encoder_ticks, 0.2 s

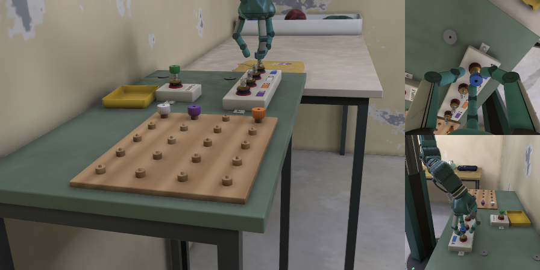R joints 42 32 60 35 -71 117, 501 -298 84, 0 0 -100, -97 -26 0, 35, tips 0 -25 153, 22 13 152, -22 13 152. Torso joints 828. Base. Camera -68 785 292, 54 -77 -34, -83 -56 -4
2526,2413,2726,2446,1241,3385,35,0,-25,153,22,13,152,-22,13,152,828,0,0,2048

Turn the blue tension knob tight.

2505,2417,2720,2439,1255,3401,35,0,-25,152,22,13,153,-22,12,152,828,0,0,2048
